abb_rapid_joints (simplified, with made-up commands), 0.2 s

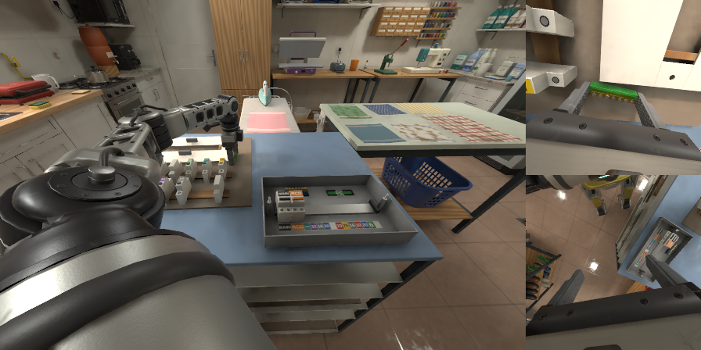R joints 159 17 -106 85 -26 104 -114, 279 -42 443, 0 0 -100, 0 100 0, 110. L joints 62 73 -61 58 82 -87 -62, 417 602 28, 0 0 -100, 71 70 0, 79. Torso joints 452. Base. Head 48 39. Camera 97 64 426, 52 58 -63, 74 -67 0
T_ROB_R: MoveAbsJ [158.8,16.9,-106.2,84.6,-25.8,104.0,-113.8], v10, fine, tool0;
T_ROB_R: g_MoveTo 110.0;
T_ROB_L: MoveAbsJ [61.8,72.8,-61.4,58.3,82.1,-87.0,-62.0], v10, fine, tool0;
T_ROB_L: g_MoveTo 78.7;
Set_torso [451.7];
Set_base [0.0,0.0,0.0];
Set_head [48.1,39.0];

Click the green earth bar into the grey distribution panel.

T_ROB_R: MoveAbsJ [158.9,17.0,-106.2,84.7,-25.7,104.0,-113.8], v10, fine, tool0;
T_ROB_L: MoveAbsJ [65.2,73.7,-60.0,59.7,80.8,-91.8,-61.5], v80, fine, tool0;
T_ROB_L: g_MoveTo 68.7;
Set_base [-0.1,0.1,0.0];
Set_head [48.1,38.9];
